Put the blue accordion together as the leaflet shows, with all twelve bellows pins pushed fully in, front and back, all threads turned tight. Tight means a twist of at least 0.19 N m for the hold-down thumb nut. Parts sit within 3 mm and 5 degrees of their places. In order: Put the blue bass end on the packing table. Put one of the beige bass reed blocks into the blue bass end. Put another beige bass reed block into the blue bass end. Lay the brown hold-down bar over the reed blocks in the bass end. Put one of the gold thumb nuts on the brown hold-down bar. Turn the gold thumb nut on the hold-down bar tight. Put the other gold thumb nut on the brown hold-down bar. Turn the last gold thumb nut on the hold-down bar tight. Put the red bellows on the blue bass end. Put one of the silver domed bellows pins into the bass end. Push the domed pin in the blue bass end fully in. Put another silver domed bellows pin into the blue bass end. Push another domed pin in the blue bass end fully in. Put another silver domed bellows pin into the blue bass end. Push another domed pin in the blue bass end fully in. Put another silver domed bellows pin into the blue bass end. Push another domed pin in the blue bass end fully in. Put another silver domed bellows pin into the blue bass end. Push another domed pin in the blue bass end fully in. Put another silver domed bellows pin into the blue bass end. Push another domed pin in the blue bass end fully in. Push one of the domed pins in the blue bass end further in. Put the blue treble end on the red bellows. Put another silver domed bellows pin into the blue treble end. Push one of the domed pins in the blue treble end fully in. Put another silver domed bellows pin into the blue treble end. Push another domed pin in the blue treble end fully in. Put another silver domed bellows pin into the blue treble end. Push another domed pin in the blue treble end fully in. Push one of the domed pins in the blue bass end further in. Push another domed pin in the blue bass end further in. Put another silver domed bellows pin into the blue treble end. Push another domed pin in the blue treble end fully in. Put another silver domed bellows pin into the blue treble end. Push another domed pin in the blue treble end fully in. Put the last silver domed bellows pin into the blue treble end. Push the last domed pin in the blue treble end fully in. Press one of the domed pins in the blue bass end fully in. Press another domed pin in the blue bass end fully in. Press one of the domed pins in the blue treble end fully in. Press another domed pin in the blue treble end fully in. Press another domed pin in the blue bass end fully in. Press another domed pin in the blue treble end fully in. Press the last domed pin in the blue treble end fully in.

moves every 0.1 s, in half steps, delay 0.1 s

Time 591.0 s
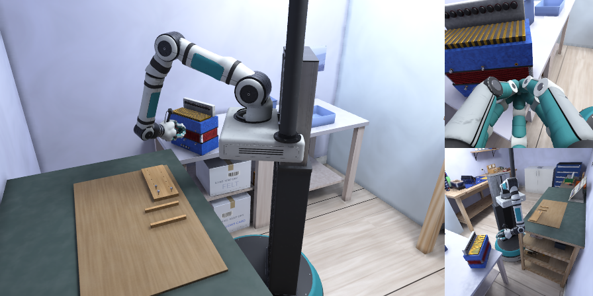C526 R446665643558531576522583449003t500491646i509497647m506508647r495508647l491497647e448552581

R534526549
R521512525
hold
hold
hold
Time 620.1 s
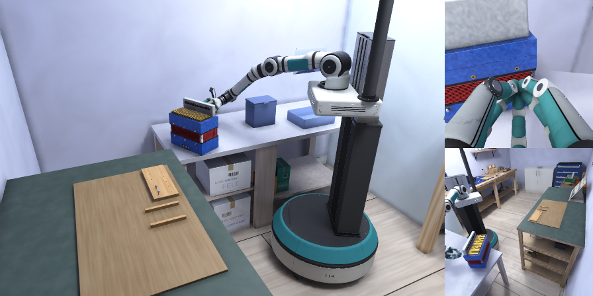C526 R464671730426521436481585549002t500490647i509497647m505508648r494508647l491497647e569598713

hold
hold
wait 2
R501496496
hold
hold
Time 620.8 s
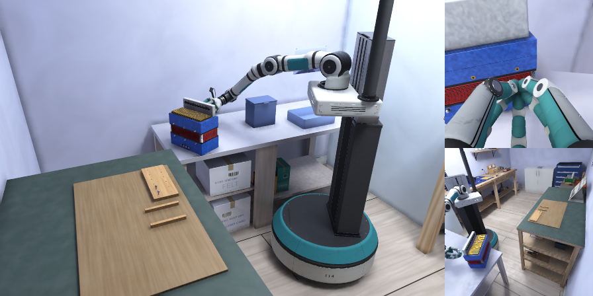C526 R463671730426521436481585549002t500490647i509497647m505508648r494508647l491497647e569597713

hold
R494498491
R488498482
R483498478
R485498480
R492498487
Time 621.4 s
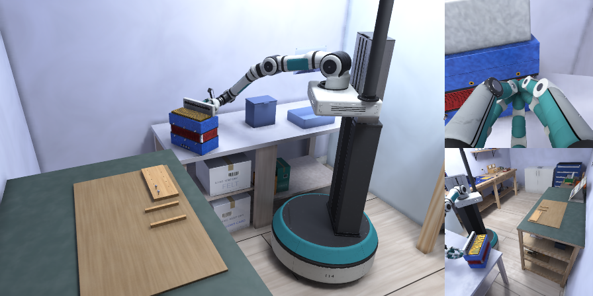C526 R460671726426521436481585549002t500490647i509497647m505508648r494508647l491497647e567597711

R499498494
Rt499513492r509487491l515507490
hold
R501498498t499512493i488502494m489485489r508488492l514507491
R496502495497500505500t499511494i490501495m490487490r507489493l512506492
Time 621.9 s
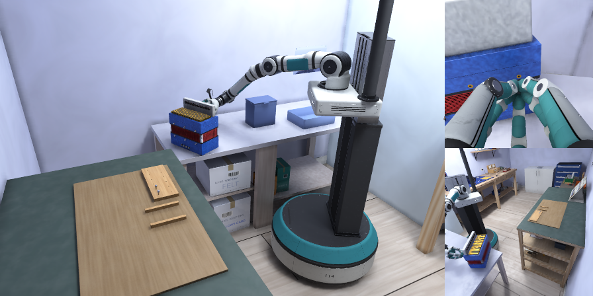C526 R460671726426521436481585549003t500491647i509497647m505508648r494508647l491497647e567597711

R493506490491500509500t499510495i491501496m491488491r506490494l511505493
R492506487493500507500t499509495i492501496r506491494l510504494
R492502487494500505500t499509495m491489492
R494500491t499509495i493501496r505492495l509504495
R497500493t499508495m492490492
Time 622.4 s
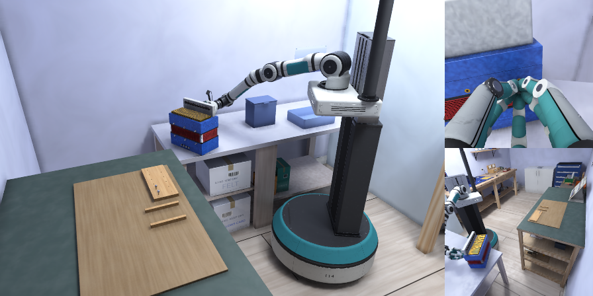C526 R457673723425513435477587544003t500490647i509497648m505508648r494508647l491497647e568607709

R496496495t499508495
R496498495t499508495
R498500496t499508496m492490493l509503495
R499498494
Ri494501496
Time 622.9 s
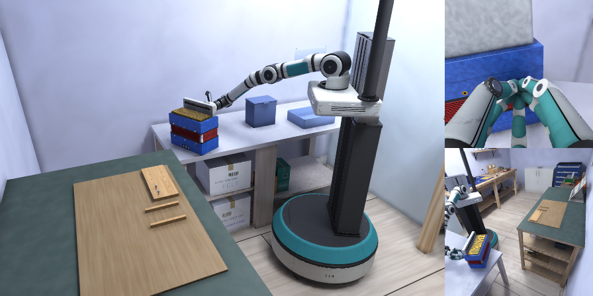C526 R456673723425513435477587544003t500490647i509497648m505508648r494508647l491497647e567608708

R501496498t499508495r504493495l508504495
hold
hold
R498498496
R496498492
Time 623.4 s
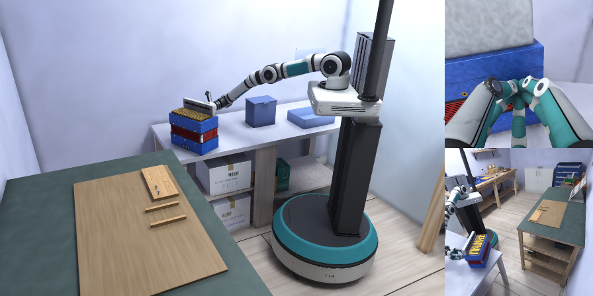C526 R456673723425513435477587545003t500490647i510497647m505508648r494508647l491497647e567608708

R493500490
R493500493
R496500495
hold
hold
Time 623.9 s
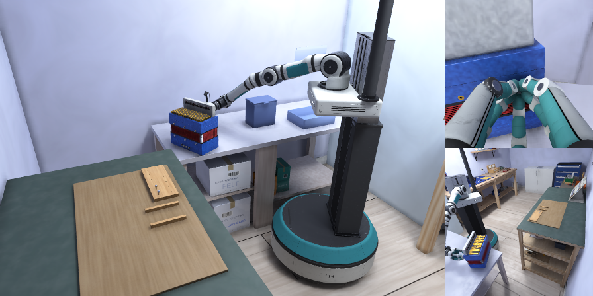C526 R454673721425513435477587544003t500491646i510497647m505508648r494508647l491497647e567610706

Rt499505497i495501498m494493495r503494497l506502496
R501498498t500502499i498500499m498497498r501498499l502501499
R501500498t500499500i501500500m500501500r500501500l499500500
Rr500501500
Rt500499500m500501500r499501500l499500500
R503498500i501499500m501501500
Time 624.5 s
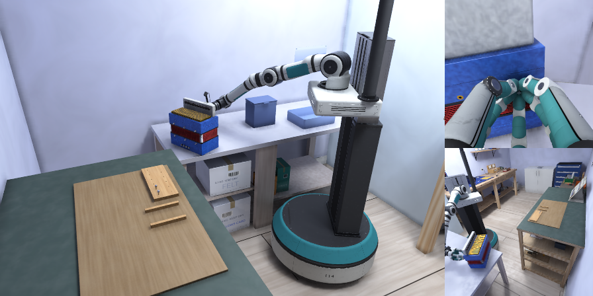C526 R454674721425513435477587544007t500489647i511497647m506510649r493510647l489497647e567611706

Rt500497499i503499499m502502499r498502499l497499499
Rt500494499i505498499m504505498r497504499l495498499
Rt500496500m503504499r498503500l496498500
Ri503499500m502502499r499502500
Ri501500500
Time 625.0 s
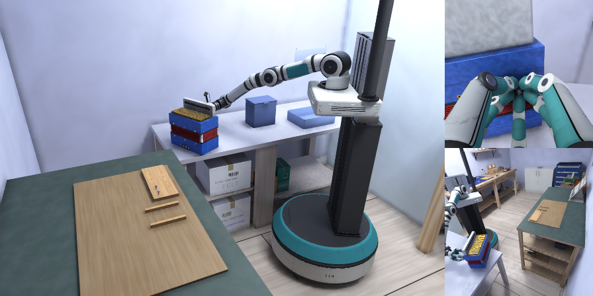C526 R454674721425513435477587544016t500484646i515495646m509514647r491513647l485495646e567611706

hold
R504498501
R510498507
R517496514
R517494514
R515490510
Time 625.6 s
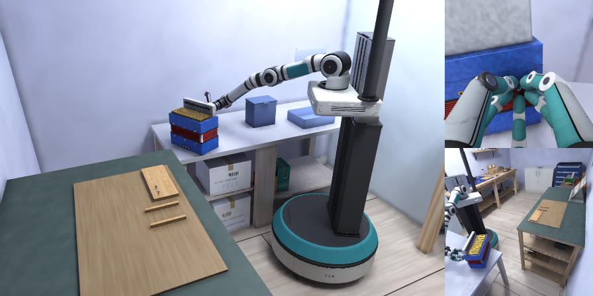C526 R456674724425513435477587545016t500484647i516495646m510513646r491513647l484495647e568611708

R508484503
R504480498
R499486492
R494490488
R491492489
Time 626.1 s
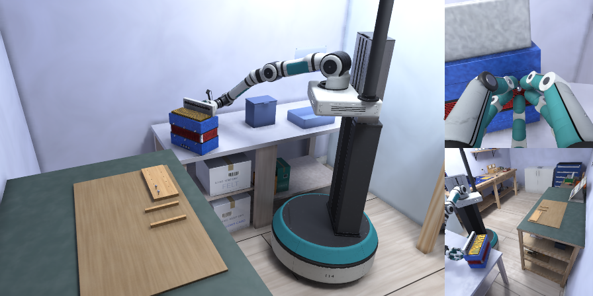C526 R457671724425513435477586545016t500484647i516495646m510513646r491513647l484495647e567605709

R492492494
R492494494
R493496493
R496496492
hold
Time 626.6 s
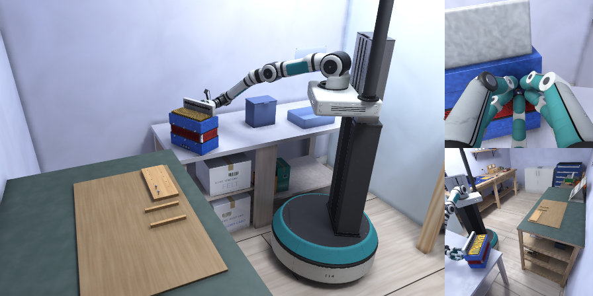C526 R454670722425513435477586545016t500484647i516495646m510513646r491513647l484495647e567606708

Rr499500500
hold
R501496498
R510494507r499500501
R523494516
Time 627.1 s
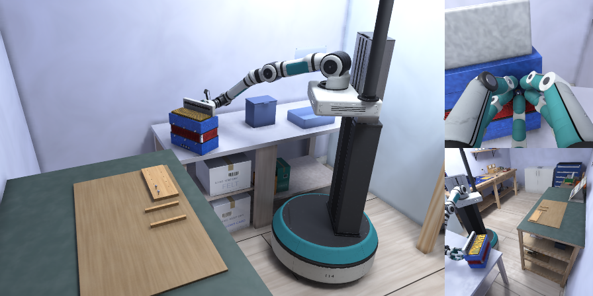C526 R454670722425513435477586545016t500484647i516495646m510513646r491513646l484495647e567605708

R540490531
R548484539
R544458531507496497500
R535432510512490494500
R521406478517484490500
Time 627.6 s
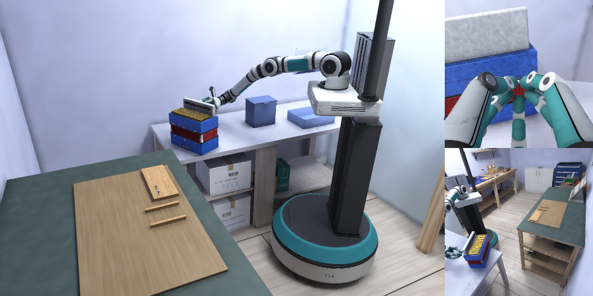C526 R464664730426516435477585547016t500484647i516495646m510513647r490513647l484495647e569590714

R514396453520480489500
R513390433523478489500
R522396417524474490500
R531400402525470489500
R538408387527468490500
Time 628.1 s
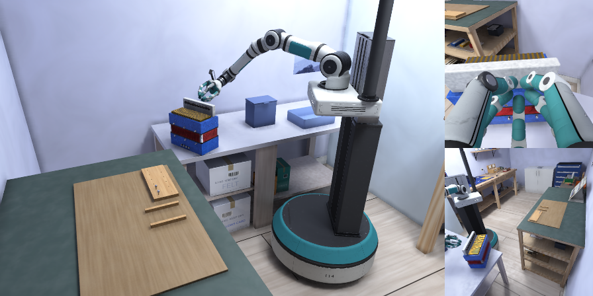C526 R469638715441535427475578558016t500484647i516495646m510513647r490513647l484495647e569552705

R545418378529464491500
R551430369532460493500
R555442365531456495500
R555456360532452496500
R554466359533448499500
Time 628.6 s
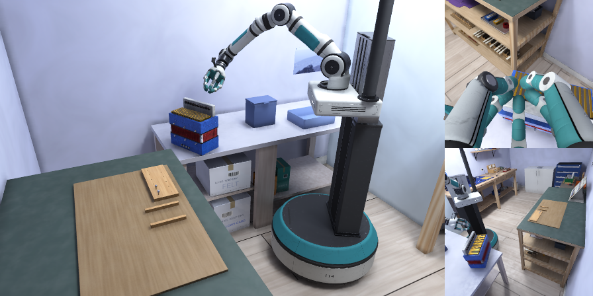C526 R482621681469559425458563566016t500484647i516495646m510513647r490513647l484495647e575525684

R549476358535444503500
R543486356534440504500
R534496355535436505500
R523504357533434509500
R513508357531434512500
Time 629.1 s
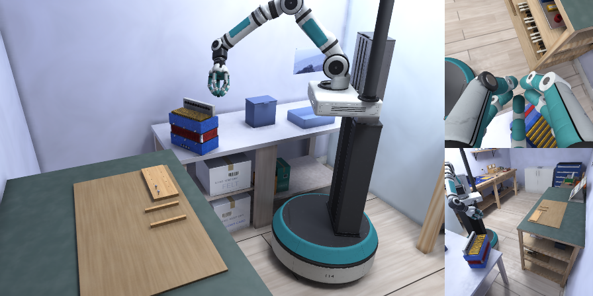C526 R493618644503581441424541551016t500484647i516495646m510513647r490513647l484495647e577516661

R506514357530436514500
R500518355526438516500
R497522353523440516500
R497524353520442517500
R499528352517446517500
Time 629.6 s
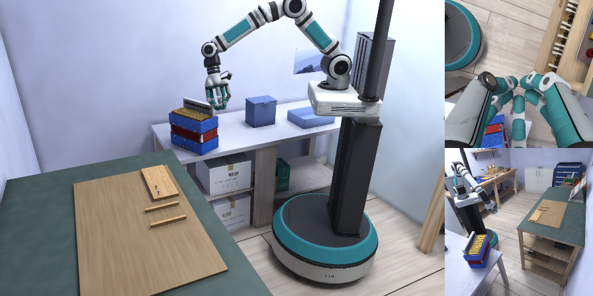C526 R493624606518594471403521507016t500484647i516495646m510513647r490513647l484495647e572521639

R504530353513450516500
R508532354511454515500
R515532354510456517500
R524534355510456517500
R532536358508458516500
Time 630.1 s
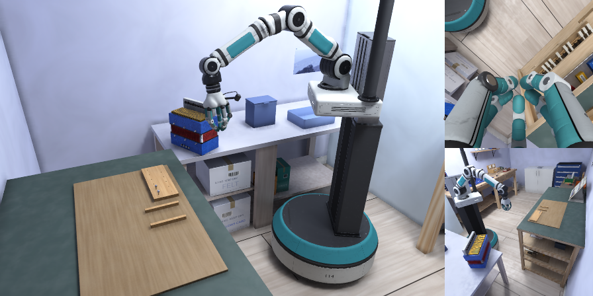C526 R494632570514598489406510469016t500484647i516495646m510513647r490513647l484495647e569531620

R540538361507462515500
R546538366504464515500
R547534382502466514500
R541526411502474511500
R528514444500484507500
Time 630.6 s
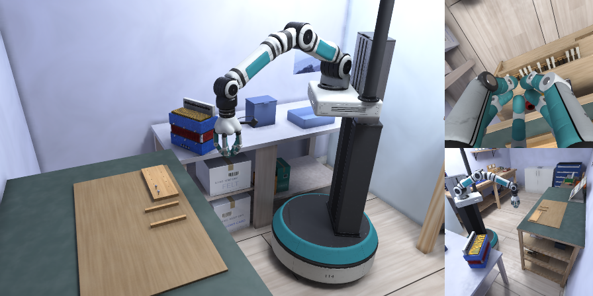C526 R504643531502600500423502436016t500484647i516495646m510513647r490513647l484495647e574547597

R515504476
R505500496499498502500
hold
hold
hold
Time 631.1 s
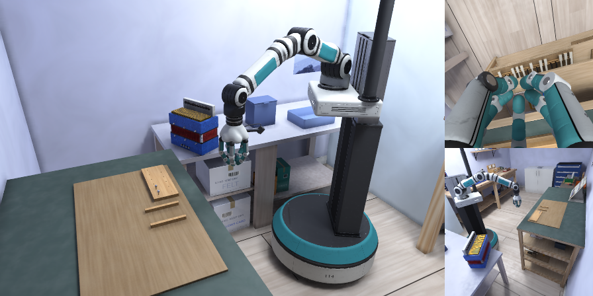C526 R507645526500600500427500432016t500484647i516495646m510513647r490513647l484495647e575548595

hold
R504496505
hold
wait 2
B501501500
B506504500
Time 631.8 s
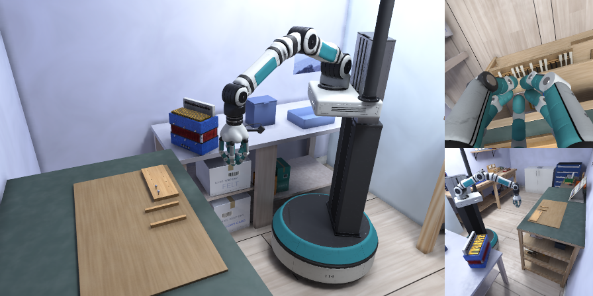C526 R507645527500600500427500432016t500484647i516495646m510513647r490513647l484495647e575547595

B515508500
R499500502 B524514500
B532519499
B539523499
B545526499
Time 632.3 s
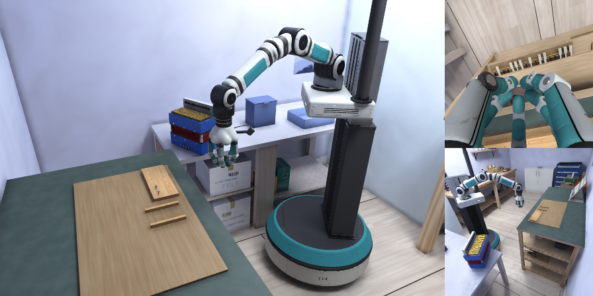C526 R492645521500600500426500432016t500484647i516495646m510513647r490513647l484495647e560548589

B549528499
B551530499
B552531499
B552530499
B550529499
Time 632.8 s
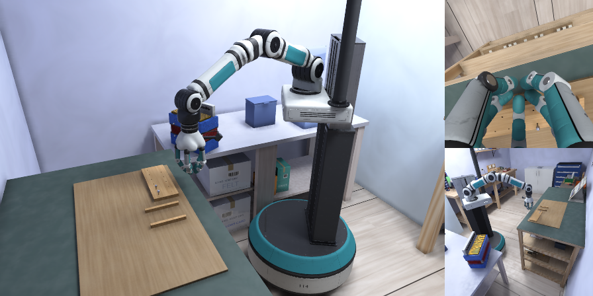C526 R462645509500600500426500432016t500484647i516495646m510513647r490513647l484495647e531547577

B546527499
B541524499
B535520500
B528516500
B519512500
